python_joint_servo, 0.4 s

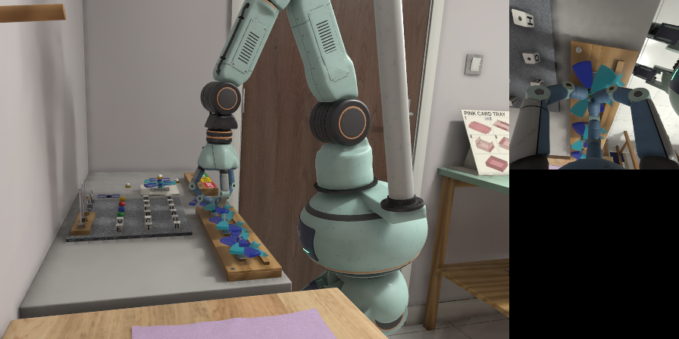R joints -14 6 139 -7 24 -146, 274 75 41, 1 0 -100, -97 25 -1, 7, tips 0 -19 132, 7 5 132, -7 4 132. Torso joints 177. Base. Camera 333 1022 314, -15 -97 -19, -99 14 4
arm.servo_j([-0.250, 0.099, 2.431, -0.117, 0.424, -2.541])
arm.gripper.move(0.007)
arm.move_thumb(0.000, -0.019, 0.132)
arm.move_index(0.007, 0.005, 0.132)
arm.move_middle(-0.007, 0.004, 0.132)
torso.move(0.177)
base.move(0.000, 0.000, 0.000)

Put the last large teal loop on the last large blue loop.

arm.servo_j([-0.250, 0.101, 2.432, -0.119, 0.420, -2.540])
arm.move_thumb(0.000, -0.019, 0.131)
arm.move_index(0.009, 0.006, 0.132)
arm.move_middle(-0.009, 0.005, 0.132)
